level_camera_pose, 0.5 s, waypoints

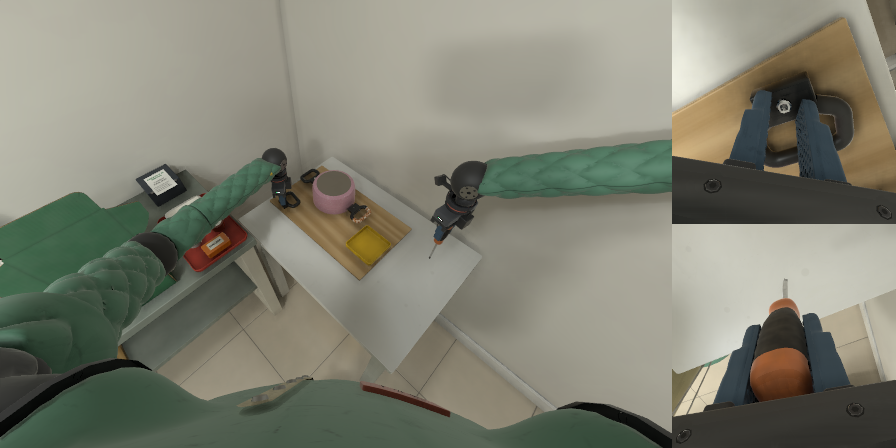R 304 658 446, 0 100 0, 83 0 56, 29. L -220 869 755, -1 100 0, -5 0 100, 20. Base. Head 5 53. Camera 1661, 0 81 59, 100 0 0
R576664362500600500583500556029 L445717439499600500495500600020 B500500500 E500500

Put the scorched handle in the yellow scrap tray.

R576664361500600500583500556000 L447699438500600500498500600020
